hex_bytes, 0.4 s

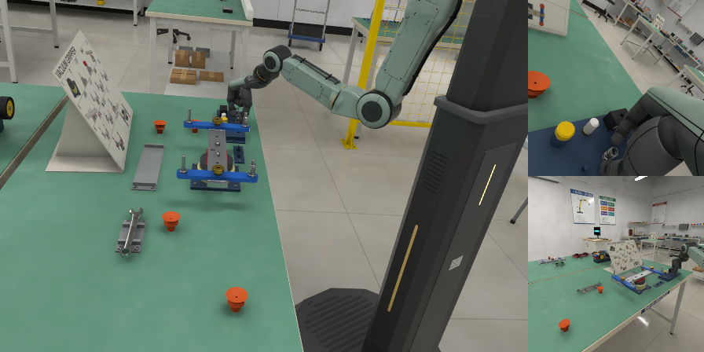R -20 590 1478, -3 100 4, -67 -5 74, 13, tips 20 34 149, 21 79 150, 8 53 90, -13 48 79. Base. Camera 1432, 6 48 87, 99 -11 0

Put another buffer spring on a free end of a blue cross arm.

800800800800800800F497FE8568008057CD801800800800800800800800800800
